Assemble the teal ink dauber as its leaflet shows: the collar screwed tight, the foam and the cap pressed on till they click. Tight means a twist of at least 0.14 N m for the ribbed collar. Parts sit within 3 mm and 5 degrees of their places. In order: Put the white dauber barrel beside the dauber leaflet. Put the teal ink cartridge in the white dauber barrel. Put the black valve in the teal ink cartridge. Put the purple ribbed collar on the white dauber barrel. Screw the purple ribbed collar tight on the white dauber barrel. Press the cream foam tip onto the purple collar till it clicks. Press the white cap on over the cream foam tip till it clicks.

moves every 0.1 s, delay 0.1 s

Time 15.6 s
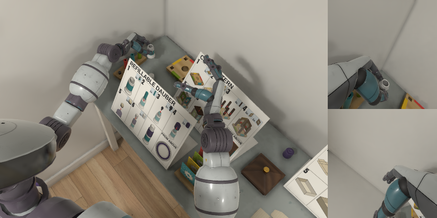C558 R524698404434493575574483564119t521487652i530630654m506630655e531763247 L476775508581558510513500401017t521468653i523418655m508444579e384762378

L468482458499493500500
L470483455499493499500
L471484454499493499500e483519457
L471487454499493500500e469513463
L469492454499493500500e469511461
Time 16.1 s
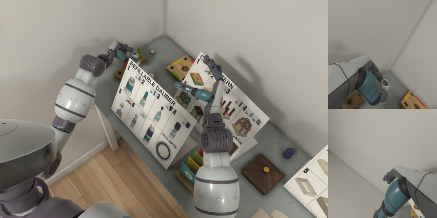C558 R524698404434493575574483564119t521487652i530630654m506630655e531763247 L458765485578558522528498404017t521468653i523418655m508444579e374775355

L468497455499493500500e475511455
L467507456499492500500e468508455
L467515458500492500500e466506452
L466524461500491500500e464502452
L468528464499491499500e469500452
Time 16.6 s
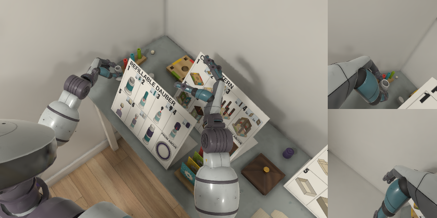C558 R524698404434493575574483564119t521487652i530630654m506630655e531763247 L439768463574559534543499410017t521468653i523418655m508444579e357780331

L471528468499494499500e468496458
L475528472500497500500t502488497i501511497e467493464
L481525477
L487524483
L494519491
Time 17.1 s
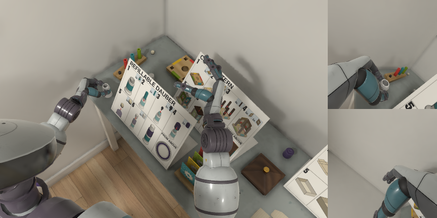C558 R524698404434493575574483564119t521487652i530630654m506630655e531763247 L425781448571558540550498414017t522468653i523418655m508444579e341778309

L498515497
L500509499499500500500
hold
L500500500
hold
hold
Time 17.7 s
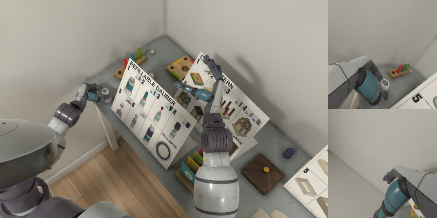C558 R524698404434493575574483564119t521487652i530630654m506630655e531763247 L424787447571559539550498413017t522468653i523418655m508444579e340778305

L499501500501500501500
L498502501
L499503501
L499503500
L500503500
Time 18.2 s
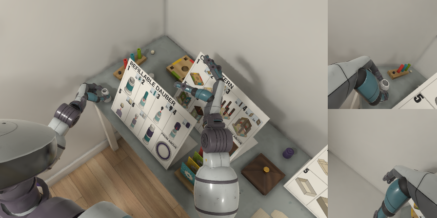C558 R524698404434493575574483564119t521487652i530630654m506630655e531763247 L423788447570559540550499413017t522468653i523418655m508444579e340778305

L500503500
L500503500
hold
L500501500
hold
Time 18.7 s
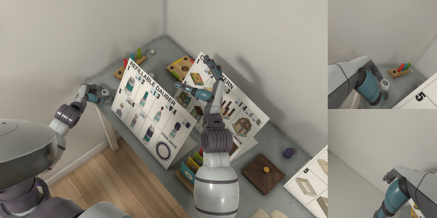C558 R524698404434493575574483564119t521487652i530630654m506630655e531763247 L423789447570559540550499413017t522468653i523418655m508444579e340778304

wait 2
Lt501494499i501506499
Lt499500500i500501500
Lt500501500i500499500
hold
Lt501500500i500499500
Lt501501500i500499500
Lt500505500i499495500m500500501
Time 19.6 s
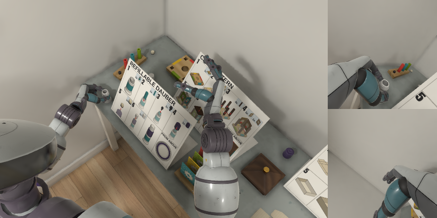C558 R524698404434493575574483564119t521487652i530630654m506630655e531763247 L423789447570559540550499413020t522470653i523416655m508444579e340778304

Lt500508500i499491500m500501506
Lt500506500m500500507
Lt500503500m500500507
Lm500500507
Lm500501506
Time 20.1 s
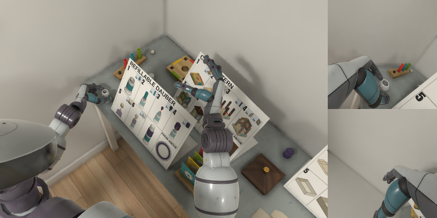C558 R524698404434493575574483564119t521487652i530630654m506630655e531763247 L423789447570559540550499413031t522477653i522407655m508444586e340778304

L500495500m500501504
L501484502e496499507
L508476509499499503500m500500501e506502520
L519475521496496508500m500500501e527508538
L526478533495495510500t500496500i500504500e539509552
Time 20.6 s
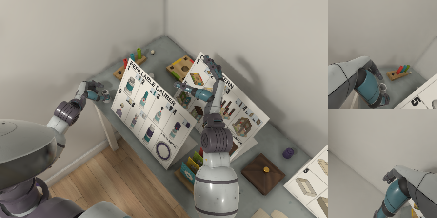C558 R524698404434493575574482564119t521487652i530630654m506630655e531763247 L425782450568561540551500414031t522477653i522407655m508446592e345779313

L529481542496497508500t500495500i501506500e539505557
L528484545498498505500t500495500e535500555
L524485545t499496500i500504500e530496550
L522487542t500498500i500503500e527494545
L520489541499499501500t500495499i500507499m500500497e526493541
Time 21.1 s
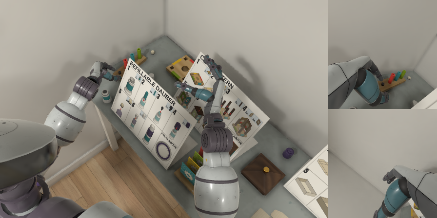C558 R524698404434493575575483564119t521487652i530630654m506630655e531763247 L438774470560570540555501417023t522472653i523412655m508446593e361779336

L518493538t500499500i500501500m500500501e524491537
L517494536499499501500i500499500m500500501e521490533
L514497533
L512499530
L510501526
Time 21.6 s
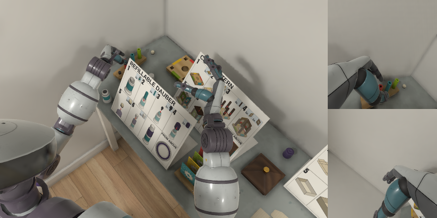C558 R524698404434493575575483564119t521487652i530630654m506630655e531763247 L449770492558571539556500417020t521470653i523414655m509446593e375773358

L508503523
L506506519
L504508514
L502510508
L501509503
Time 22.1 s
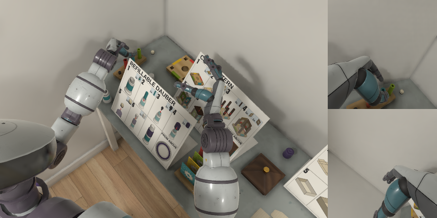C558 R524698404434493575575483564119t521487652i530630654m506630655e531763247 L453773502558571539556500417020t521470653i523414655m509446593e380771364

L500507500e496501499
Le496501500
hold
hold
hold
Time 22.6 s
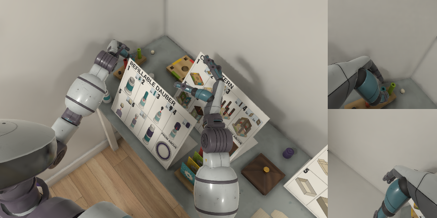C558 R524698404434493575574483564119t521487652i530630654m506630655e531763247 L453775503558571540556500417020t521470653i523414655m509446593e379771364

L502509504
L503517507
L503518505
L501513502
L500508500
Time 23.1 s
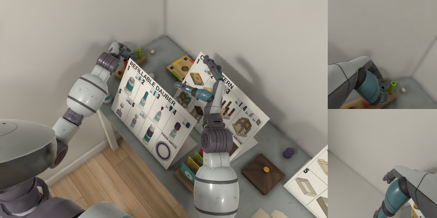C558 R524698404434493575575483564119t521487652i530630654m506630655e531763247 L454781505558571540556500417020t521470653i523414655m509446593e380771364

hold
hold
Lt500498500i500502500
Lt500495500i500505500
hold
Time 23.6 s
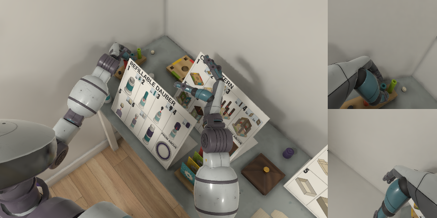C558 R524698404434493575574483564119t521487652i530630654m506630655e531763247 L454783505558571540556500417017t521468653i523416655m509446593e380771363

Lt500496500i501505500
Lt500496500i501505500
Lt500496500i501505500
Lt500496500i500505500
Lt500496500i500505500
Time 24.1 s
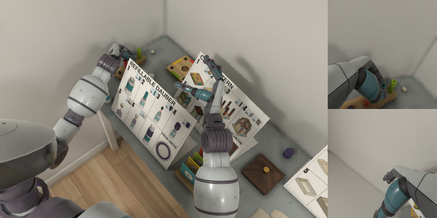C558 R524698404434493575574483564119t521487652i530630654m506630655e531763247 L454783505558571540556500417007t522462653i524424655m509446593e381771363

Lt499500500i500501500
Lt500496499i501504499m500500499
Lt500491497i501508497m500500496
Lt501488496i501511496
Lt501489497m500500496
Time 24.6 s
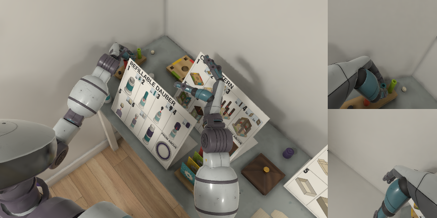C558 R524698404434493575574483564119t521487652i530630654m506630655e531763247 L454783505558571540556500417005t521461653i524426655m509446590e380771363

Li502511497m500500496
Lm500500496
Lt502489497m500500496
hold
L500498500m500500496
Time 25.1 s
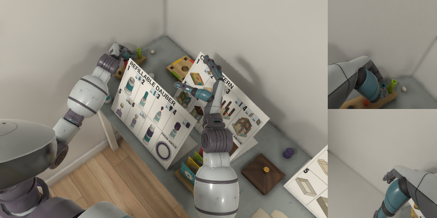C558 R524698404434493575574483564119t521487652i530630654m506630655e531763247 L454783505558571540556500417005t521461653i524426655m509445584e381771363

L500491500
L500483498m500500496
L500479491
L500478483e495502495
L500478475
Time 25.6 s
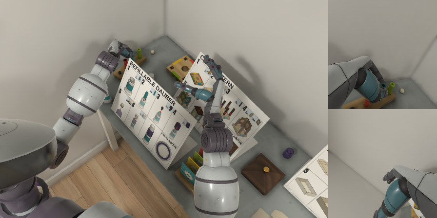C558 R524698404434493575574483564119t521487652i530630654m506630655e531763247 L454776502558571540556500417005t522461653i524426655m509445579e381771364

L499477469
L496480462
L492480458e487510477
L485482454e481510473
L478485453499500500500e478510470
